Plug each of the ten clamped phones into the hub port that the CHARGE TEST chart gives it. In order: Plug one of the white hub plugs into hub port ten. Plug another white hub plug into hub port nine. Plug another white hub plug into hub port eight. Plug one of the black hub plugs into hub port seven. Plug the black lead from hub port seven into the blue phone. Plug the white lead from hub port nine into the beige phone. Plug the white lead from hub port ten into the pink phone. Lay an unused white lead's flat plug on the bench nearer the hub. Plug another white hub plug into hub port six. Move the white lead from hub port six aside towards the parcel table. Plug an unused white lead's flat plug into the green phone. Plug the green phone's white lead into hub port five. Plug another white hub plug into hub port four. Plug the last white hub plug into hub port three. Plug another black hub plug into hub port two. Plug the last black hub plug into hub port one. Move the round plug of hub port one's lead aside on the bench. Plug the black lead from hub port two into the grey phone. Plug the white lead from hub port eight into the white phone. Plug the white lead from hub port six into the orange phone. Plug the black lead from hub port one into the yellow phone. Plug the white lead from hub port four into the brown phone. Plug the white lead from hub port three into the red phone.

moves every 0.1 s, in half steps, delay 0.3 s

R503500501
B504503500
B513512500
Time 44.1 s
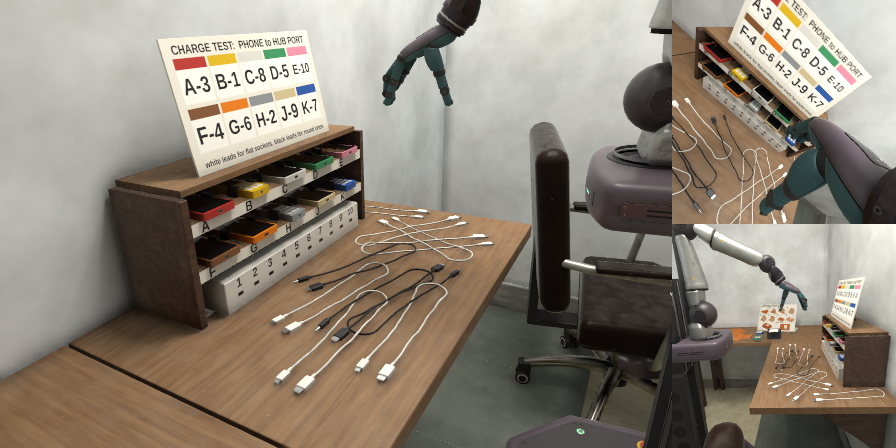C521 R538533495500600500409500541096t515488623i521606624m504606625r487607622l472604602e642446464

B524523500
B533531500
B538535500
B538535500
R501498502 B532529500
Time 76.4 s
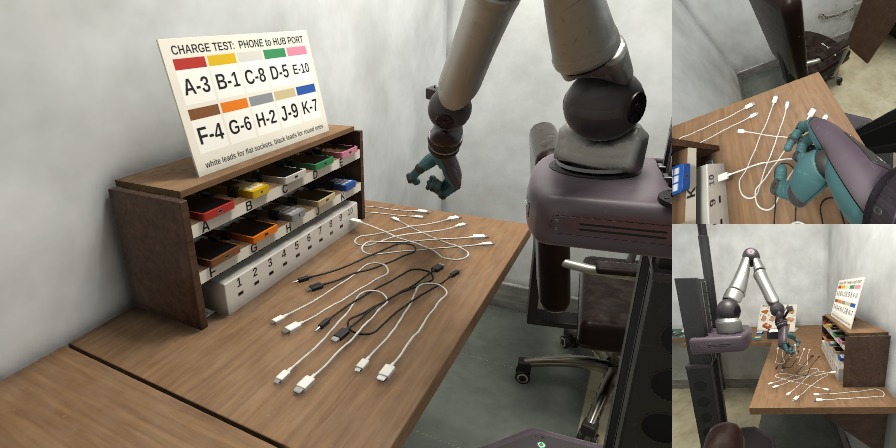C521 R543583514439566544579554528011t518528607i518565608m506544574r490540566l479539559e560464431

R513504527499536539500e513478586
R497508506498520533500e521478584
R479506491499504523500e528478580
R467502481503488514500e529480573
R461500478509474504500e526486568
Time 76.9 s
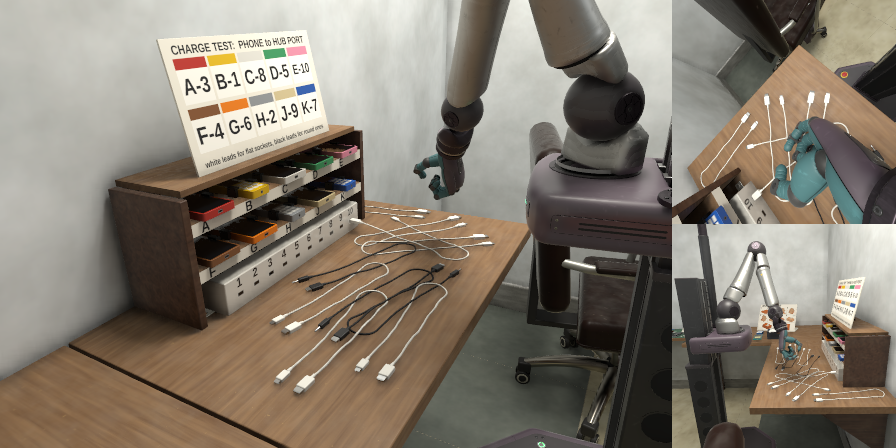C521 R546584522438549561565576505011t518528607i518565608m506544574r490540566l479539559e561459450

R460498476515464494500e523492563
R460496476519458485500e522494561
R462492477522456481500e522496557
R468488479523458479500e522496557
R475484479523462476500e524496553
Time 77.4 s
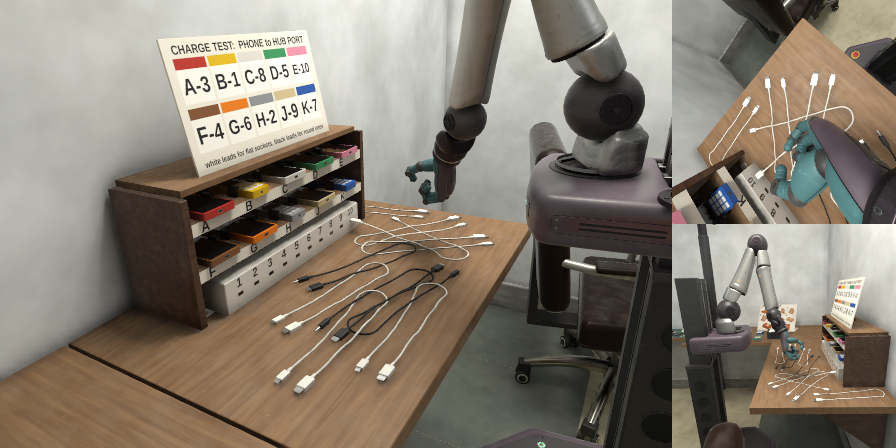C521 R538584518427542554559579518011t518528607i518565608m506544574r490540566l479539559e566456465

R482482480524464473500e525496550
R488482482524466469500e528498546
R492480481523470467500e528498544
R498478483522472465500e532498542
R502478483520474466500e532498537
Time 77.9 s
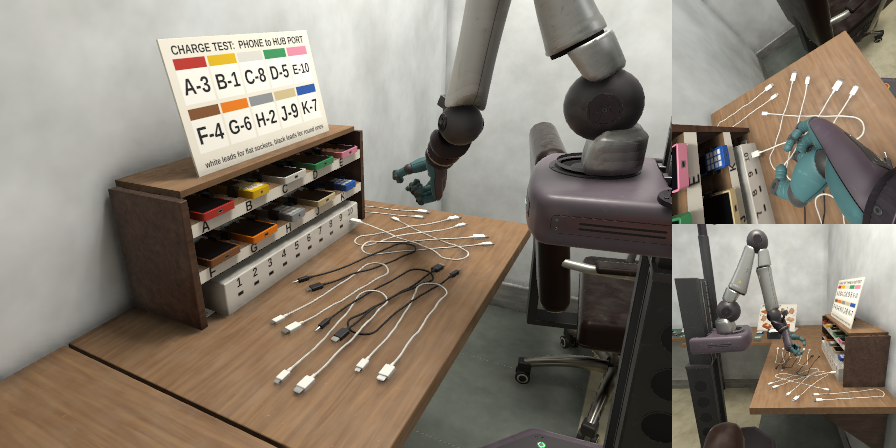C521 R531582512422548539562562549011t518528607i518565608m506544574r490540566l479539559e571455476

R507478485518476465500e531498536
R510478485515478465500e531498531
R513478486515480465500e530498529
R516478487510480465500e530500525
R517480486509482466500e528498521
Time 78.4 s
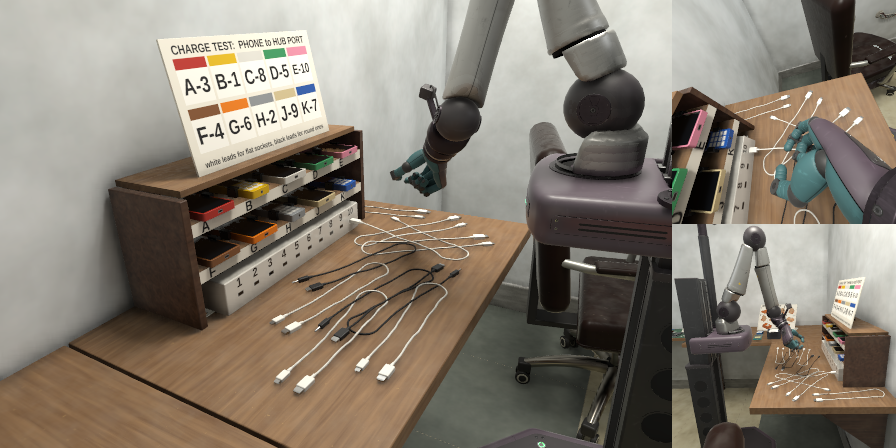C521 R531578508429563532563536569011t518528607i518565608m506544574r490540566l479539559e578455484

R518480488508484468500e526498518
R518484488507484471500e523502517
R518484490506486474500e521500514
R516486491503488476500e520500512
R516488491502490478500e516500509
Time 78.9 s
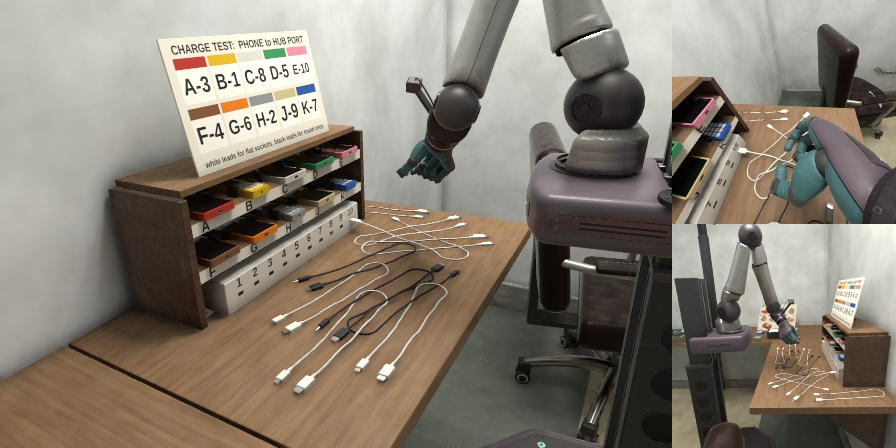C521 R535574505443577529559514580011t518528607i518565608m506544574r490540566l479539559e584455489

R514490492502492483500e514500508
R512492493502494487500e510500506
R509494495501496490500e506500503
Re504500503
hold
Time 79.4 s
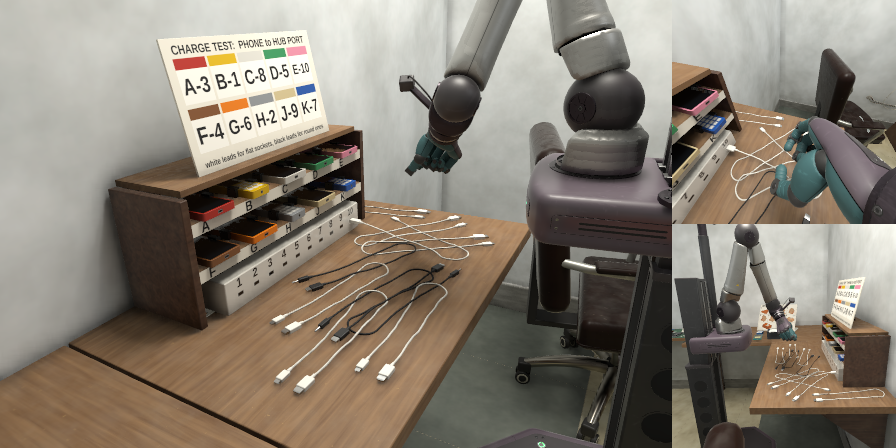C521 R539571503455585526553502585011t518528607i518565608m506544574r490540566l479539559e588455491

hold
R505502502500504500500
R518518504500526500500
R533534510500552500500
R546540514500572500500
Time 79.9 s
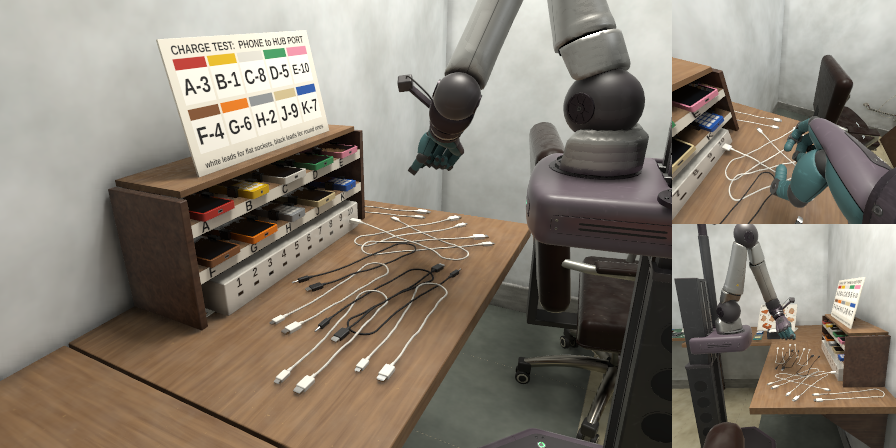C521 R539571503458587526553500585011t518528607i518565608m506544574r490540566l479539559e588455491

R554534516500584500500
R559524516500588500500e466538542
R559518516500590500500
R555514518500590500500
R553514521500590500500
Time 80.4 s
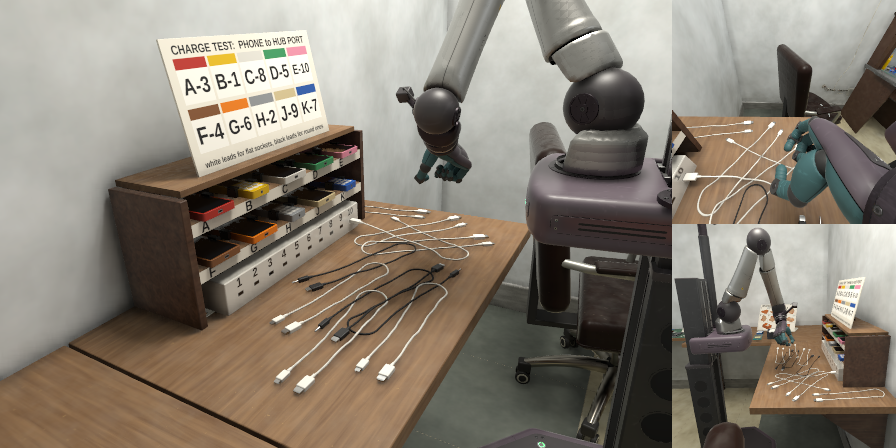C521 R549578506476587544588500548011t518528607i518565608m506544574r490540566l479539559e577463500

R547516524500590500500
R545518528499590498500e518528545
R541520533500588500500e525530550
R536522537500588500500
R531524545500588500500
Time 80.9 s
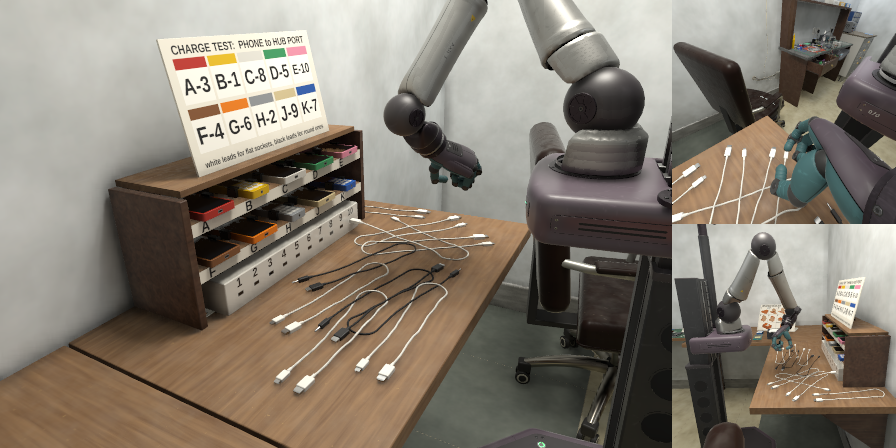C521 R562581511509586549598500481011t518528607i518565608m506544574r490540566l479539559e577469508

R523526551500590500500
R515530558500590500500
R510534565500586500500
R502544579500574500500
R494556594501558502500
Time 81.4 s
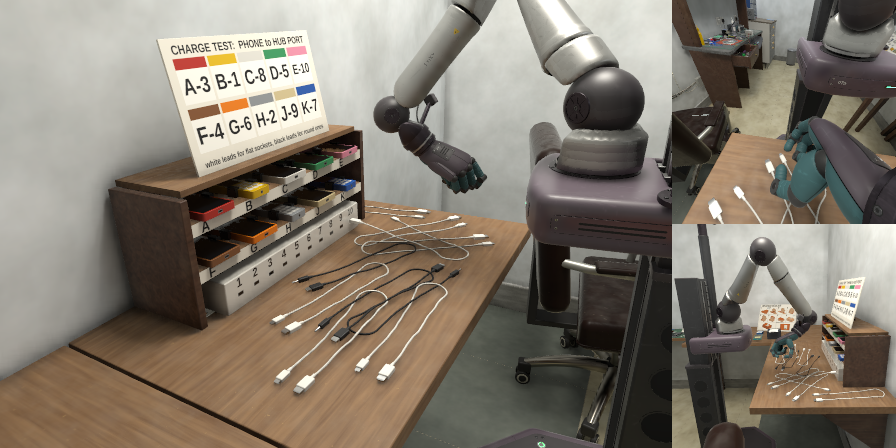C521 R569587520539586532563500423011t518528607i518565608m506544574r490540566l479539559e584477519

R486574603501536502500
R481586604
R480588584
R482578560
R488550532
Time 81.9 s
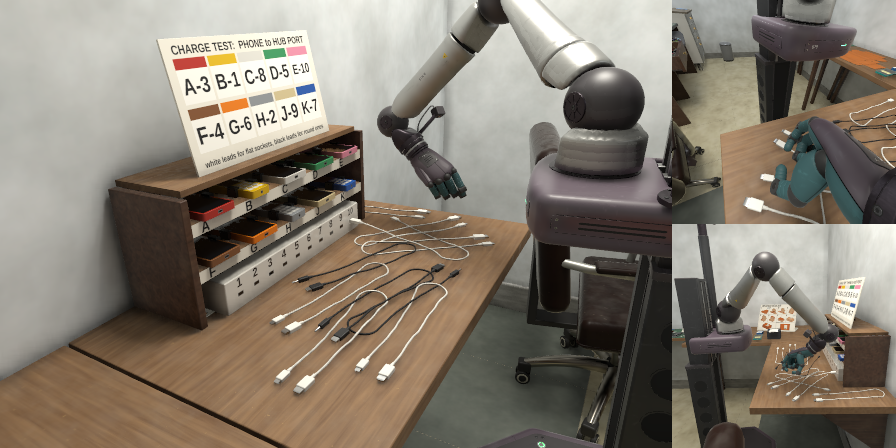C521 R567601540548587513527500404011t518528607i518565608m506544574r490540566l479539559e585494532

hold
R499504503
hold
hold
R501498497500500500500
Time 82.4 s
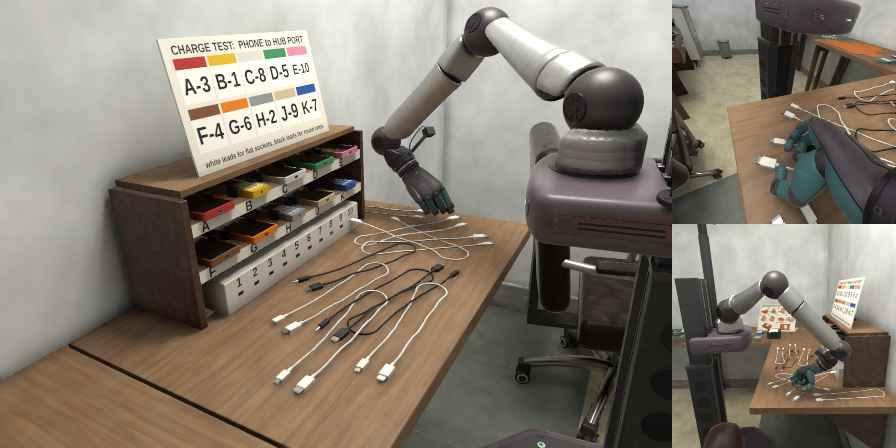C521 R565611548548587514528500404011t518528607i518565608m506544574r490540566l479539559e581505535

R502502499500502500500
R513514502500510500500
R522530506500520500500
R524536507500528500500e538542523
R519536506500528500500e546548525
R513524502500520500500
R507516501
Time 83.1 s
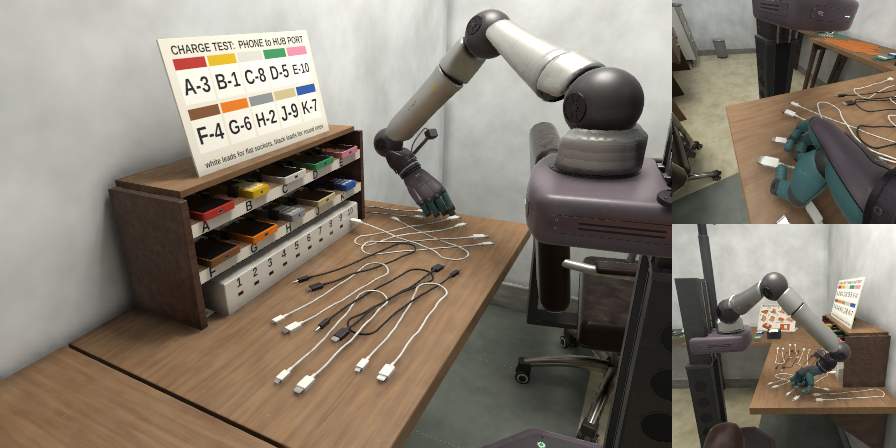C521 R567615549549586509518500402011t518528607i518565608m506544574r490540566l479539559e584509537

hold
hold
Rt499505500i500495500
hold
hold
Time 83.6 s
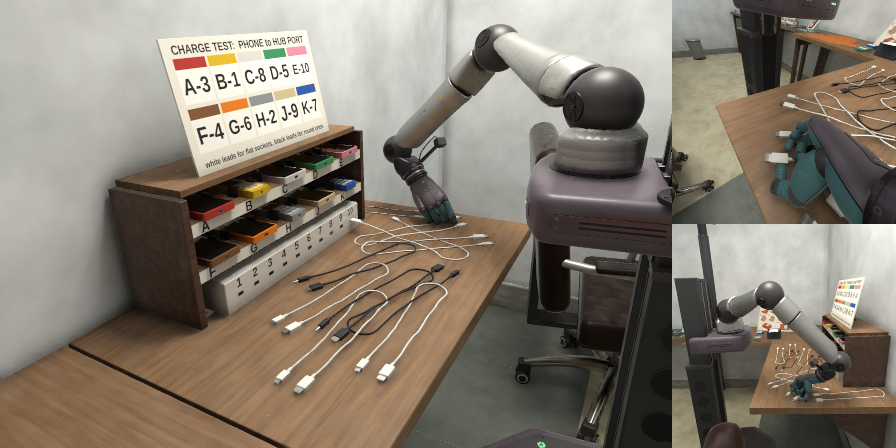C521 R569619550550586504509500400011t518528606i518565608m506544574r490540566l479539559e588514540

Ri501495500
Rt500500499i501498499
Rt500505497i501494497m500500497r500501498l500501498
Rt501510495i502490494r500500497l500500497
Ri502489495m500500497
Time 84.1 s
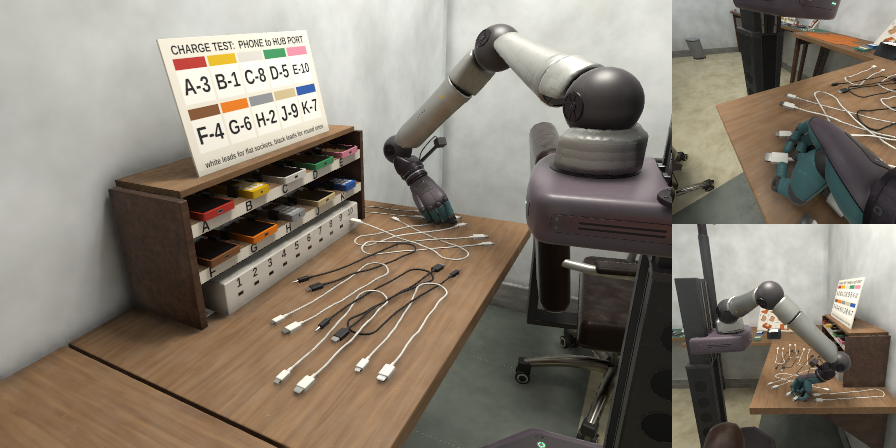C521 R569619550550586505509500400005t518532607i518561608m506544574r490540566l479539559e588514540

Rt501510496m500500497r500500497l501500497
Rt500507497i501492497m500500497r500500497
Rt499509496i500491496m500500497l501501498
Rt500510495i501490495m500500497r500500497l500500498
Rt500511495i501489495m500500497l500500498
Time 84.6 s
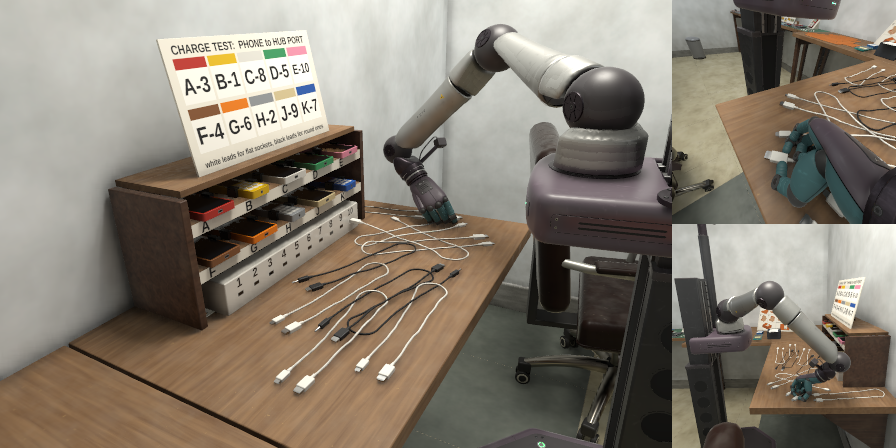C521 R569619550550587505510500400004t519533606i520559608m507544570r490540562l479539556e588514540

Ri502489494m500500497r500501497l500500498
R499494498m500500497l500501498
R493464492
R486424483t500510495i502490495m500501498r499501498
R481388460t500506497i501493497l500501499
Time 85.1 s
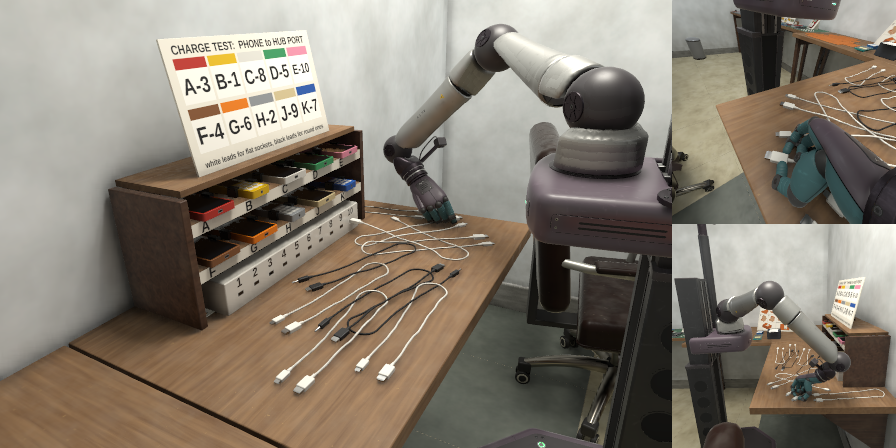C521 R569619550550586505510500400004t518533606i518560608m507544565r490540558l479540553e588514540

R480372438t500505498i501494498m500501499
R488384406500496500500r500502499
R497410381500486500500t500506497i501493496
R508446368500464500500t500508497i501492496
R513474370499440498500t501509496i502491495
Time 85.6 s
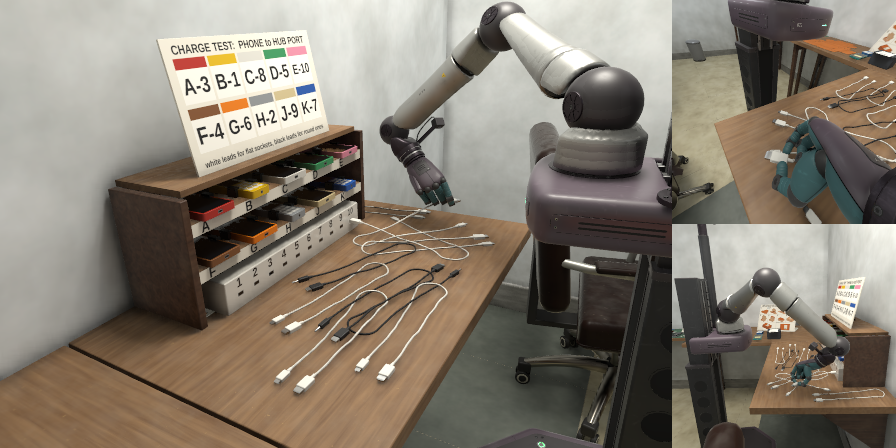C521 R565597540550587505510500401004t518533607i518559608m507545563r490542556l478541551e591495534

R510496381499422498500t501510495i502490495
R498508392497416499500t500511494i502489494e437482468
R479516411498414501500t500512494e421502472
R457524430498412501500e408516473
R442528456500412500500e401526470
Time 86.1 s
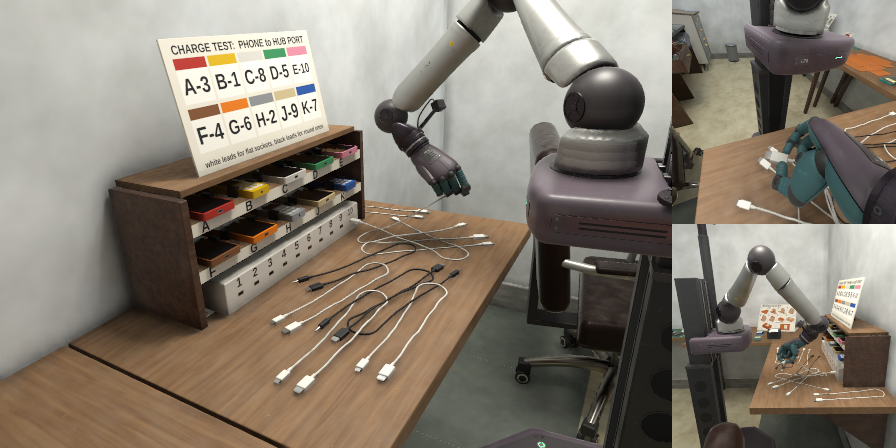C521 R566591516545586524546501411004t518533607i518559608m507545563r490543556l478541551e584482524

R431530478500412500500
R427528499500412500500
R427528512500412500500t501508496i502492496
R427526521500412500500t501509495i502491495
R428526526500410500500t501510495i502490494
